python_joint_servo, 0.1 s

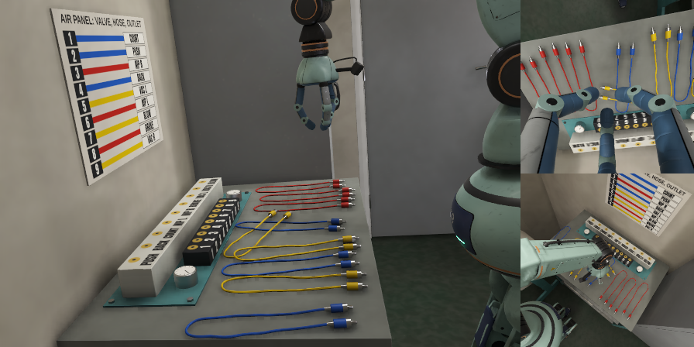R joints 15 8 119 1 50 -68, 383 -100 1085, 0 0 -100, 61 79 0, 24, tips 0 -20 147, 17 10 146, -18 10 147. Torso joints 322. Base. Camera 318 972 1271, 19 -95 -26, -98 -17 -11
arm.servo_j([0.258, 0.134, 2.069, 0.021, 0.876, -1.184])
arm.gripper.move(0.024)
arm.move_thumb(0.000, -0.020, 0.147)
arm.move_index(0.017, 0.010, 0.146)
arm.move_middle(-0.018, 0.010, 0.147)
torso.move(0.322)
base.move(0.000, 0.000, 0.000)

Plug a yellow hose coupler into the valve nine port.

arm.servo_j([0.258, 0.128, 2.074, 0.021, 0.876, -1.184])
arm.move_index(0.017, 0.010, 0.147)
base.move(0.045, -0.018, 0.008)
